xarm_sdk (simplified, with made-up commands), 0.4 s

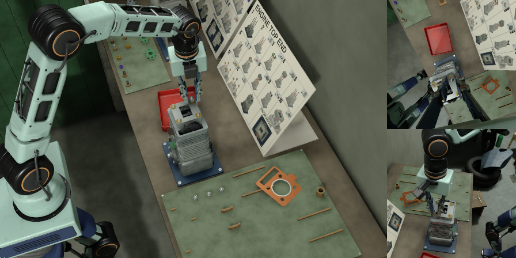R 499 172 255, 0 0 -100, 99 -13 0, 21. Base. Camera 258 -830 1469, 14 58 -80, 95 -31 -7
arm.set_servo_cartesian([498.7, 171.9, 254.9, 179.8, -0.3, 82.5])
arm.set_gripper_position(131)
base.move(0.0, 0.0, 0.0)

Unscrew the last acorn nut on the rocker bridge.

arm.set_servo_cartesian([498.1, 173.0, 255.0, 179.8, -0.3, 27.3])
